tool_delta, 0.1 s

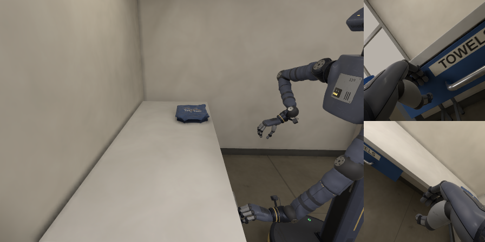R 533 582 1174, -24 97 2, -97 -24 3, 28, tips 15 25 124, 21 69 125, 4 68 125, -12 69 122, -28 71 109. L 266 767 692, -74 67 2, 67 74 -1, 27, tips 15 -25 124, 21 -69 125, 4 -67 125, -12 -69 122, -27 -71 110. Base. Camera 1487, 0 38 93, 100 0 0

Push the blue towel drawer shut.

R500501500500500500502t500497500i500503500m500503500r500503500l500504500 L500499501499500500506t500503500i500497500m500490501r500497500l499497500 B500500500
